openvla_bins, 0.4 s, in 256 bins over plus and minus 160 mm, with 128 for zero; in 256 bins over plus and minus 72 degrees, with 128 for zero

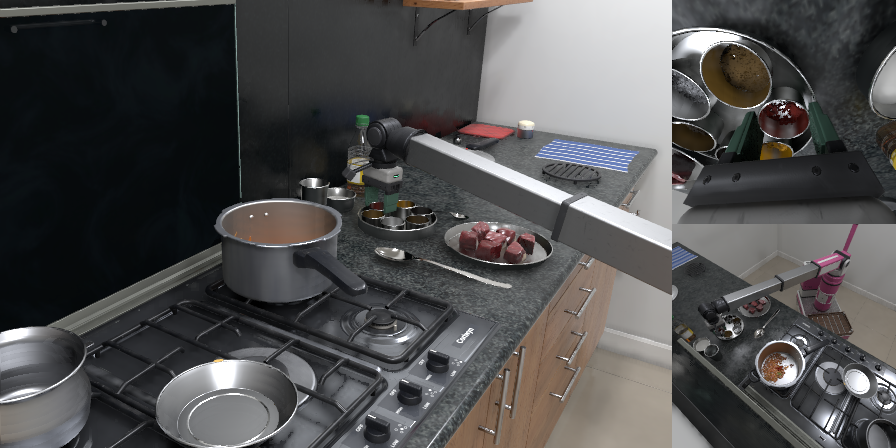R 115 -52 1679, -3 93 38, -65 -30 70, 57. Camera 622, 3 -93 -38

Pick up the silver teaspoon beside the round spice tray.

128 108 120 127 128 129 136
